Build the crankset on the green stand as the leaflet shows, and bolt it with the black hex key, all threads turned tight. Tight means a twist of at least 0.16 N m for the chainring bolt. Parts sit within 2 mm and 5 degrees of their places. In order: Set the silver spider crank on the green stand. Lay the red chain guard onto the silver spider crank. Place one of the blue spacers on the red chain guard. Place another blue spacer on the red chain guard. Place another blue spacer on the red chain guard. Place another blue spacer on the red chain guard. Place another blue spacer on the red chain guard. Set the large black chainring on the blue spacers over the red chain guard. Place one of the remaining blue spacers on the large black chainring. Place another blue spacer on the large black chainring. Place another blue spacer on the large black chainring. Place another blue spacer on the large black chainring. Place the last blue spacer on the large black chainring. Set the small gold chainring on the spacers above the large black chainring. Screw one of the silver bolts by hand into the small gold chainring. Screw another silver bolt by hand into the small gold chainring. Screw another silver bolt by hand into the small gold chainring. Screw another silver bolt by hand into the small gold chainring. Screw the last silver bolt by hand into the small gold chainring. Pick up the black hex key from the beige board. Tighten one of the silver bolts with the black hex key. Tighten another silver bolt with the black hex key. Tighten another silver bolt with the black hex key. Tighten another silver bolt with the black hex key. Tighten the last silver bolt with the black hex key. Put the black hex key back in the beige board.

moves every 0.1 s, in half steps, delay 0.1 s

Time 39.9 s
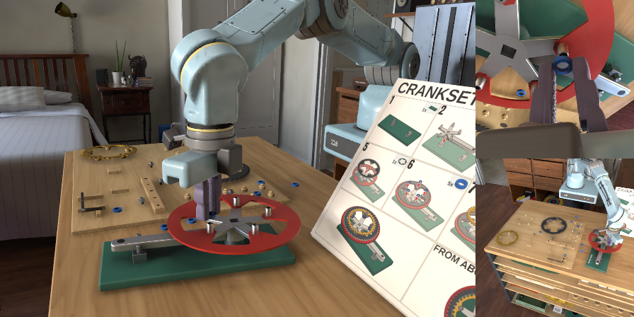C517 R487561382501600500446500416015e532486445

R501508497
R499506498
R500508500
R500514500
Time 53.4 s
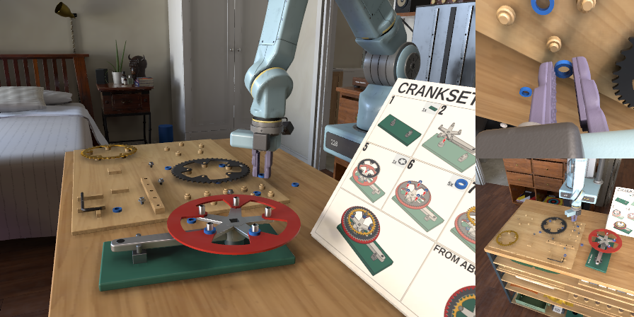C517 R512571455500600499404500527015e538445474

R496474399500422500500
R496476399500422500500
R496476399500422500500
R497476396500420500500e500520474
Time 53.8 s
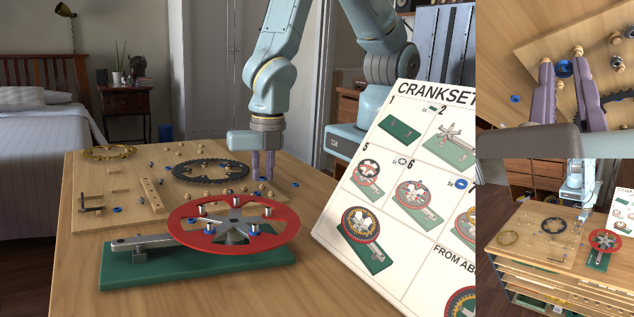C517 R511566433500600500405500469015e540447469

R497476396500420500500
R499476402500424500500
R497480411500430500500
R496484420499436498500
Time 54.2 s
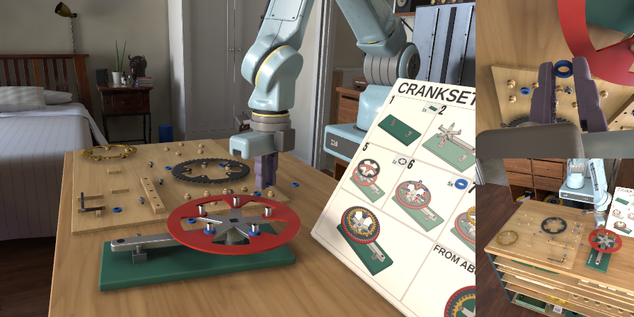C517 R510561412501600500437501422015e538454463

R498488431499446498500
R497494441498454501500
R499504453498464501500
R500510465500474500500
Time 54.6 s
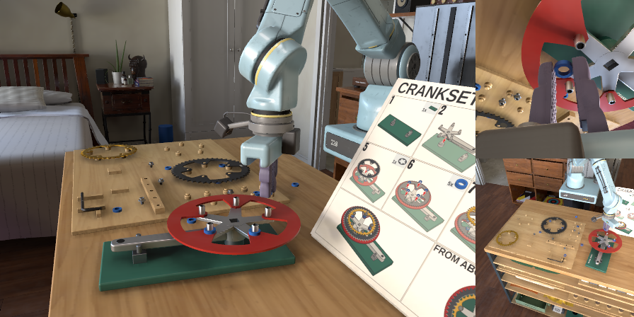C517 R509560398501600500468500405015e536460458

R499508484500486500500
R501504494
hold
hold
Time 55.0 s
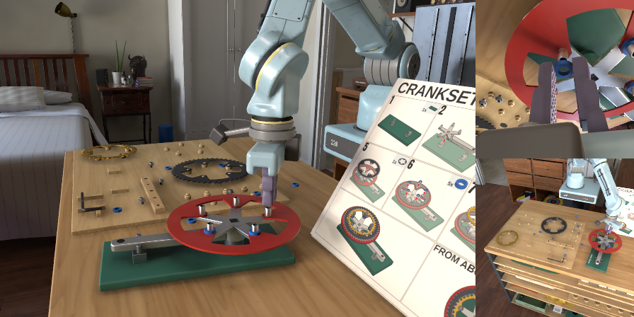C517 R509561396501600500475500403015e536463457

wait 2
R500506500
R499512498
R499516498
R500516500
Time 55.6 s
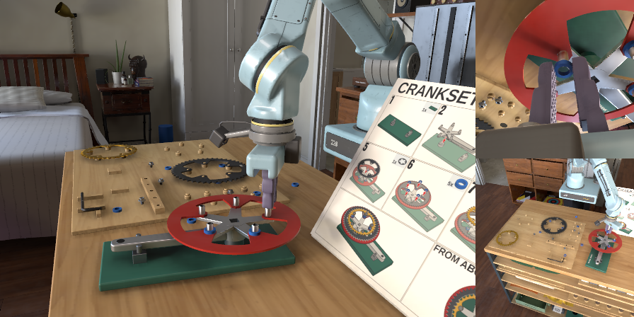C517 R509562396501600500474500403015e535464456

R500518500
R500520500
R500514500
hold
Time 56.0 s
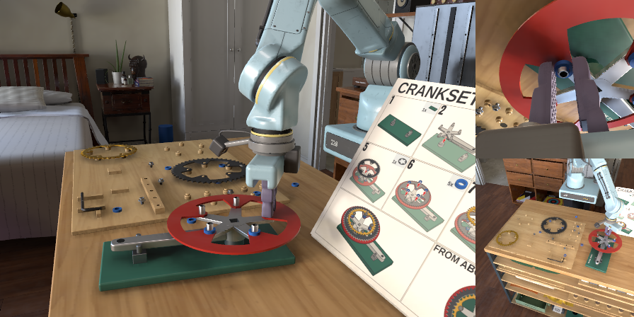C517 R509566396501600500474501403015e534466455

hold
R498500501500500500510
R498500501500500500507
R500500500
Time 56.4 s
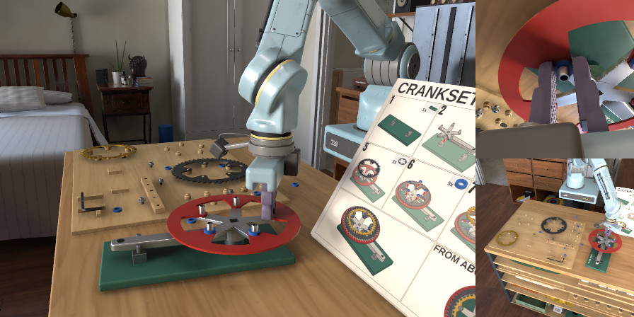C517 R509566396501600500474500403022e534466455

hold
hold
R501496502
R500490504
R499474503
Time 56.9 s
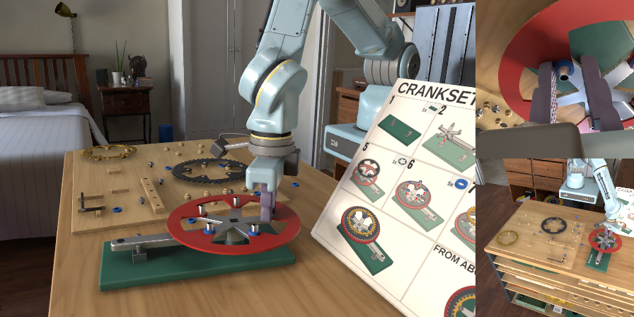C517 R509566396501600500474500403022e535465456

R497462502500502500500
R482462513500516500500
R461472529500536500500
R436494544500556500500
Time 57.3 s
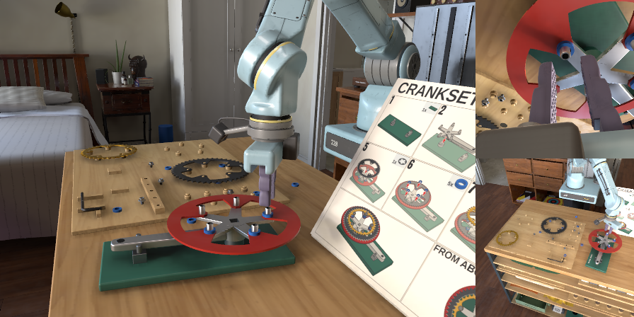C517 R507559399501600500466500406022e535461459

R420512556500570500500
R411524562500578500500
R413528561500576500500
R421534555500570500500
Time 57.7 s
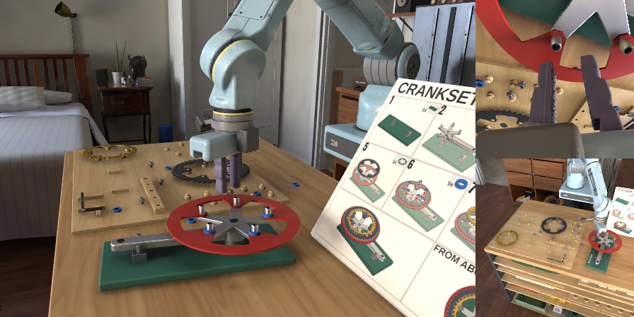C517 R490561411501600499424500435022e529463464

R433536548500562500500
R458544531500544500500
R479550515500528500500
R495550503
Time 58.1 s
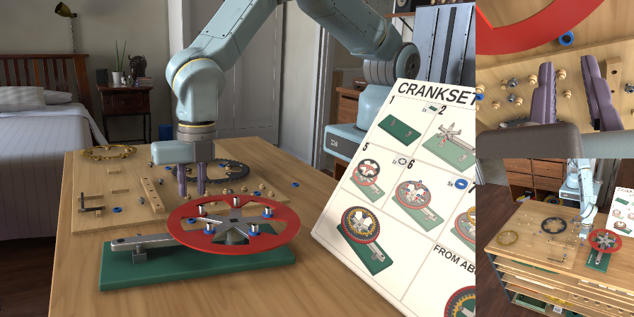C517 R478570420501600499404501471022e523470465

R505538497
R507522496
hold
hold
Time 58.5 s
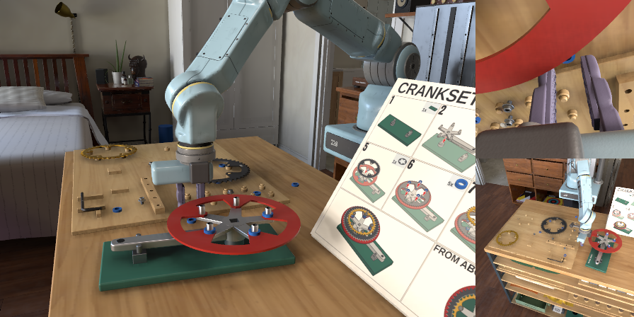C517 R478577419501600499404501473022e523474463

hold
hold
R497516499
R497528499500502500490
R497522499
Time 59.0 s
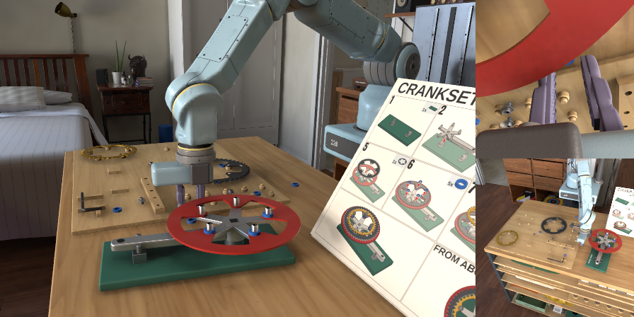C517 R478579419501600499404501473022e522476463

hold
R500502500500498500494
hold
hold
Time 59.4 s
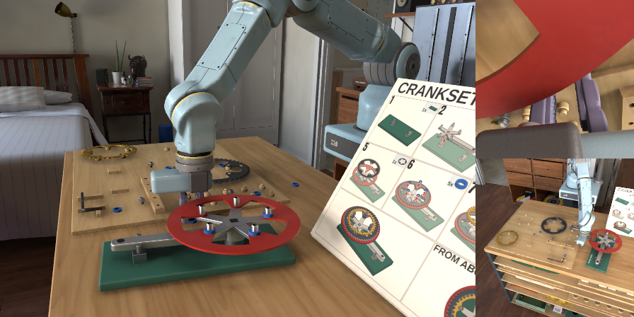C517 R478581419501600499404500473015e522476462

hold
hold
R500480500
R500458500
R500446500
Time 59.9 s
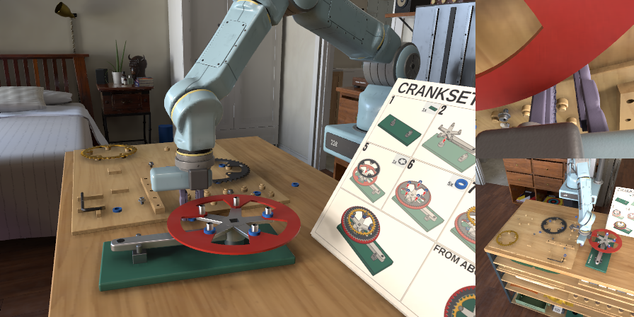C517 R478576419501600499404500473015e523474463

R502450499500498500500
R512452493500482500500
R526456484500460500500
R540460473500438500500
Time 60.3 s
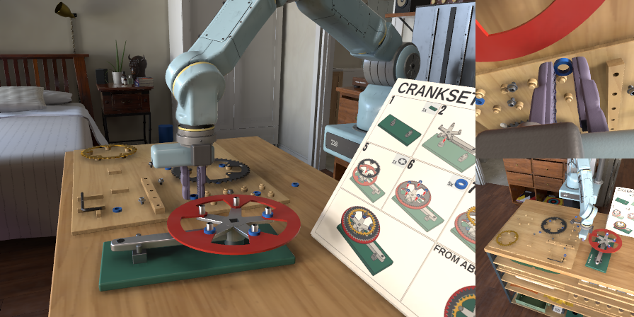C517 R480566417501600499408500460015e525467465

R548468468500424500500
R550472467500422500500
R546480472500430500500
R539486476500438500500
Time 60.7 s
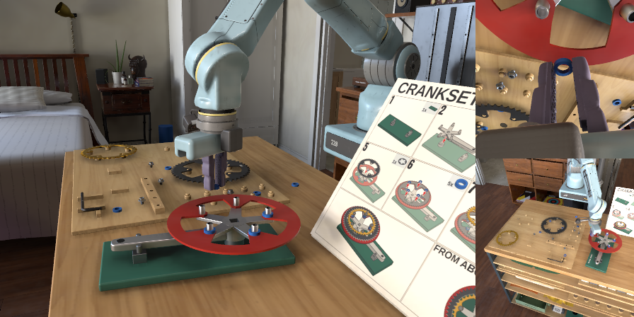C517 R490560411501600500443500418015e528462466

R531492478500448500500
R525500483499460498500
R520510487501470497500
R510508494500484500500
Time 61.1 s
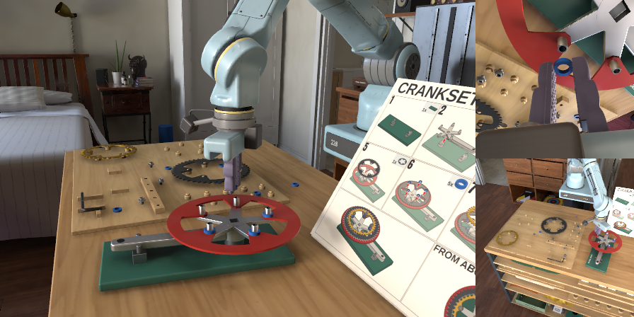C517 R496560407502600500472500404015e529462465

R503504498
R500500500500500500500
hold
hold
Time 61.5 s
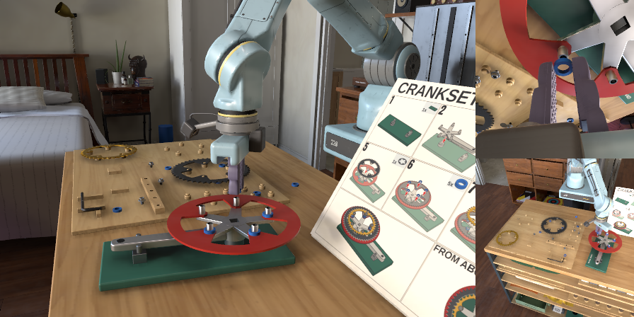C517 R496560407502600500474500403015e529463465

hold
R500506500
R502512499
R502516499
R500516500
